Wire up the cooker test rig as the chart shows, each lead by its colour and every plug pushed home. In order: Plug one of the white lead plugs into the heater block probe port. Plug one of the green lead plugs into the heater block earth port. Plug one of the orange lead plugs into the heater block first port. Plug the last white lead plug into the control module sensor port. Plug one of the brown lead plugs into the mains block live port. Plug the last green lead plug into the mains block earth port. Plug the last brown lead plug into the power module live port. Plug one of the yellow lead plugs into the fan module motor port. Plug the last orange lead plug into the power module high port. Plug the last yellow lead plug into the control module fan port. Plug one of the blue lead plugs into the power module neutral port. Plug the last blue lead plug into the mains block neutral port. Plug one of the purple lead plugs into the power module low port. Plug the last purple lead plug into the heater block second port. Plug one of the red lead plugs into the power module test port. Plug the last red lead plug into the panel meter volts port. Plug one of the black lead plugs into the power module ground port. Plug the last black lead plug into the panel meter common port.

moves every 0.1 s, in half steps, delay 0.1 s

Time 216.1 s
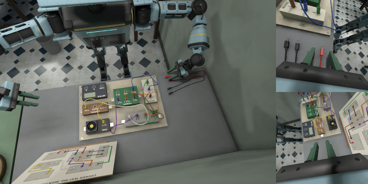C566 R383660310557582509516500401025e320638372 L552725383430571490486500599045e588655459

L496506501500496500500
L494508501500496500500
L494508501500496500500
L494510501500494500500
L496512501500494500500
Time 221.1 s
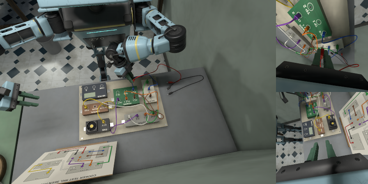C566 R383660310557582509516500401025e320637372 L486696355549580464553506585011e532628373

L438544474493514471500e351468478
L472568488497508486500e414510485
L497568497e466530488
L502552501e485534489
L500530502
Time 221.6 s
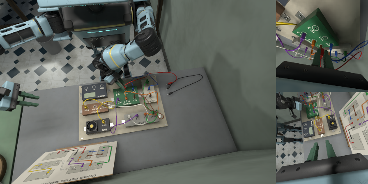C566 R383660310557582509516500401025e320637372 L479710351558571459558500581011e510628368

hold
hold
hold
L500500500
hold
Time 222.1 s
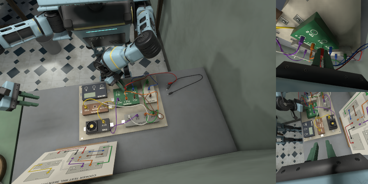C566 R383660310557582509516500401025e320637372 L478712351557571459558500581011e510630367

hold
hold
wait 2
L499504502
L499508502
L499510504500498500500
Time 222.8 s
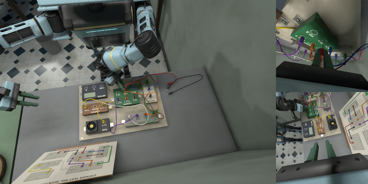C566 R383660310557582509516500401025e320637372 L478713351557571459559500581011e510630367

L499510504
L499510502
L498510500
L500510500
L500510500
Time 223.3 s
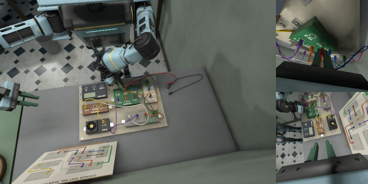C566 R383660310557582509516500401025e320637372 L478715352557571459558500582011e509632367

L500508500
L498510500
L500512500
L500514500
L500512500
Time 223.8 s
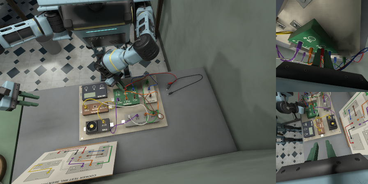C566 R383660310557582509516500401025e320637372 L478717352558571459558500582011e508634366

L500514500
L500516500
L500520500
L500520500
L500518500
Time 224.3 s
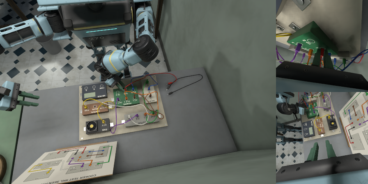C566 R383660310557582509516500401025e320637372 L478719352558570459558500582011e507635366

L500522500
L500502498502500501500
hold
hold
L500502500
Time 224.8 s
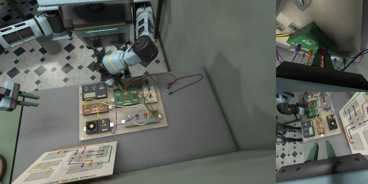C566 R383660310557582509516500401025e320637372 L478719352559570459557499582011e508636366

hold
hold
L500502500503500503514
hold
hold
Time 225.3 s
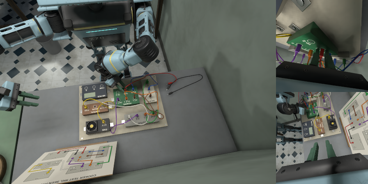C566 R383660310557582509516500401025e320637372 L478719352558571460557500582025e508636366

hold
L497494503
L489482507
L480462513
L466436522
L460416530e477444514
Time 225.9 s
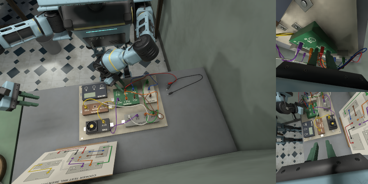C566 R383660310557582509516500401025e320637372 L475713354557571460558500582025e507631367

L468408528503498503500e481418525
L493416520506494509500e520436522
L542444511510490514500e580464518
L587472504510488518500e626484521
L607488501513488520500
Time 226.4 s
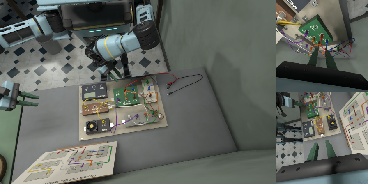C566 R382660310557582509516500401025e320637372 L475694360553577466554500584025e520618373

L607492501513486521500
L603494502513484521500
L603496502512484524500
L603496502512484526500
L604496504512484526500e620526597
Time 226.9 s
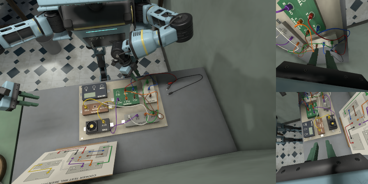C566 R383660310557582509516500401025e320637372 L504692360538590482542501591025e558622390

L603494502512484526500e605528603
L603494502510484526500e589534604
L603494502508484527500
L603494502508484527500
L601492501508484527500
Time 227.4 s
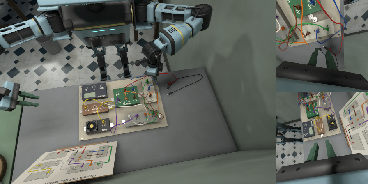C566 R383660310557582509516500401025e320637372 L531690361515599495528501596025e581632417

L601492501506484527500
L601492501506486525500
L600492499506486523500e517520554
L596494498505488521500e509510539
L590494499502490518500
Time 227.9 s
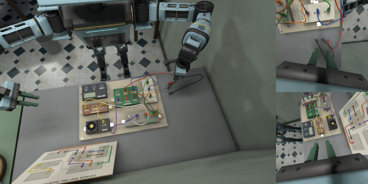C566 R383660310557582509516500401025e320636372 L558687360491600501515500599025e587639433

L578494500501492514500
L559492498500494510500
L531498499501496504500
hold
hold
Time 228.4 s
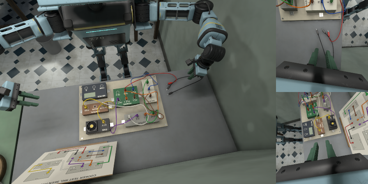C566 R383660310557582509516500401025e320637372 L574686360481598501510501600025e588641436

L498500500500500500500
hold
L496506501501496504521
L482524504501486512500
L469542507501476522500
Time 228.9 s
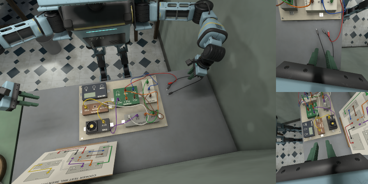C566 R383660310557582509516500401025e320637372 L573687360479598501507500600035e588642437

L461552507499470531500
L460552505496464534500
L460550505494462536500
L462548505490462537500
L464548504488462536500
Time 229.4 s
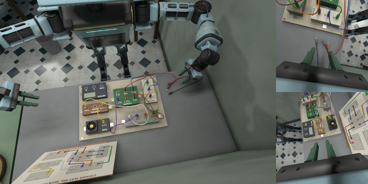C566 R383660310557582509516500401025e320637372 L562701362452587488477500597046e589649446

L466548502486462534500
L465550500484464535500
L469554501483466533500
L476558502484468527500
L482558500486476518500
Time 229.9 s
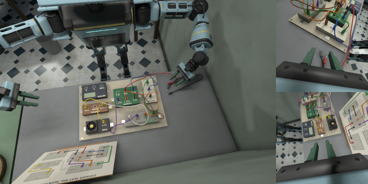C566 R383660310557582509516500401025e320637372 L553714362437566460446500584046e589654458

L490552500492488508500
L496540501497496503500
L498522500
hold
hold
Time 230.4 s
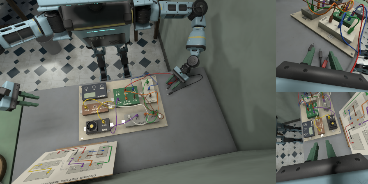C566 R383660310557582509516500401025e320637372 L551724362437560451439500579046e589654457

L500500500500500500478
L500502500
L500508498
L499510496500498500500
L499512496
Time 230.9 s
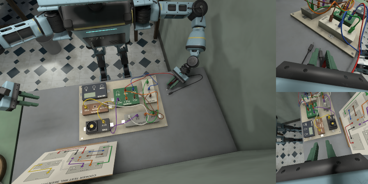C566 R383660310557582509516500401025e320637372 L551726362437560450438500579024e589655456

L500512498
L500512500500498500500
L500510500
L500510500
L500510500
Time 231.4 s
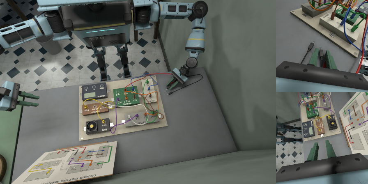C566 R383660310557582509516500401025e320637372 L551729361438560450437500578024e589655454

L500510500
L500510500
L500500500
hold
hold
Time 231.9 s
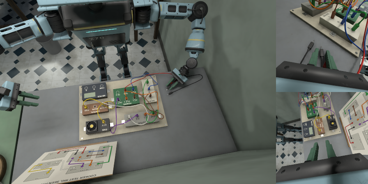C566 R383660310557582509516500401025e320637372 L551729361437560450437500578024e589655454

hold
hold
hold
L500500500501500498476
L500500500503500495500
hold
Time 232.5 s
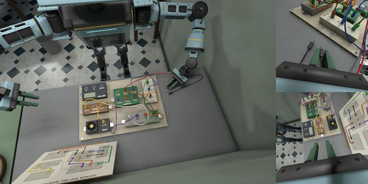C566 R383660310557582509516500401025e320637372 L551729362439561450437500578011e589655454

L502498500
L502484500
L500466500
L500450500
L500446500
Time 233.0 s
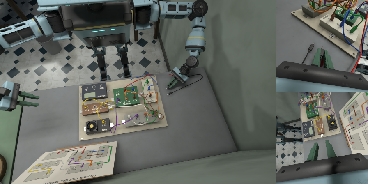C566 R383660310557582509516500401025e320637372 L551723361439562450437501578011e589654457

L500464500
hold
hold
hold
L500500500
L498498507500506500500
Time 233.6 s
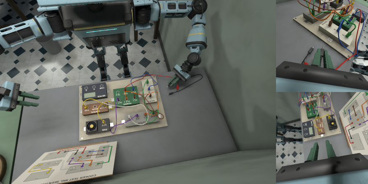C566 R383660310557582509516500401025e320637372 L551718361439562451438501578011e588654459

L492498518500518500500
L489500529500530500500
L485506541502544501500
L484512545502552501500
L485518543500556500500
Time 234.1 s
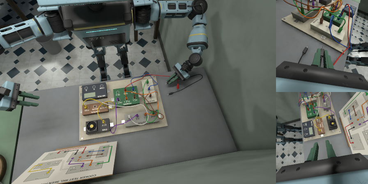C566 R383660310557582509516500401025e320637372 L549719369428562468460500592011e589654456

L488522538500552500500
L490524535502548500500
L492522529502540500500
L495518522500530500500
L497514515500518500500
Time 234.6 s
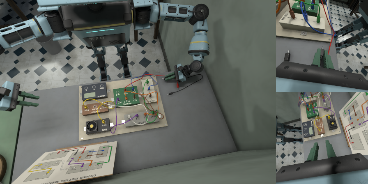C566 R383660310557582509516500401025e320637372 L546725378421562501502500600011e589655445

L498508509500508500500
L500502502
hold
hold
hold
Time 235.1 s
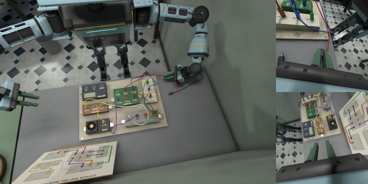C566 R383660310557582509516500401025e320637372 L546726379421562506508500600011e589655444

L500502500
L500506500
L500508500
L500508500e501494494
L500510500
